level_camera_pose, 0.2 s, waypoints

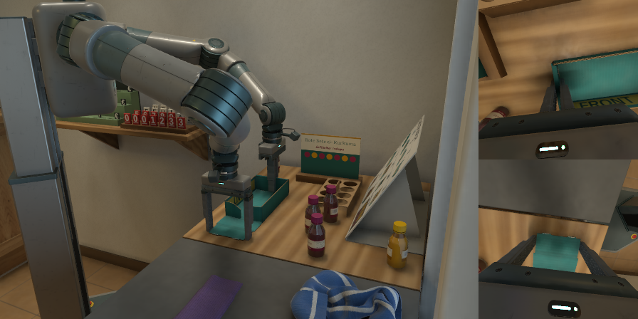R -50 549 1012, 0 100 0, -89 0 45, 112. L 97 542 1297, 0 100 0, -45 0 -89, 9. Base. Camera 561, -1 32 95, 100 4 0
R487637503500600500411500545112 L524635574500600500455500411009 B500500500

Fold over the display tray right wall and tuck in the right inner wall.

R489631504500600500411500545110 L524636575500600500455500411000
